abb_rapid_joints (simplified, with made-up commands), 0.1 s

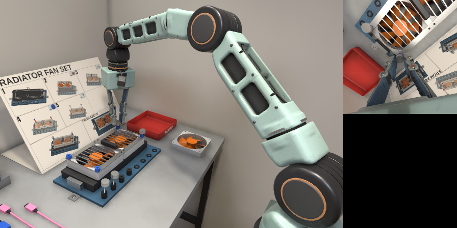R joints 15 46 10 61 -7 73 14, 650 -106 106, 1 0 -100, 33 94 0, 19. Torso joints 235. Base. Camera 54 441 505, 51 -75 -42, -80 -59 9
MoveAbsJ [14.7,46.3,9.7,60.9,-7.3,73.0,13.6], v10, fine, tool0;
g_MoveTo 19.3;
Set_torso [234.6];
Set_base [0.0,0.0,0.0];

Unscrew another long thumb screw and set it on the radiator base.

MoveAbsJ [17.2,47.2,14.9,60.1,-11.4,74.1,-11.8], v300, fine, tool0;
g_MoveTo 11.7;
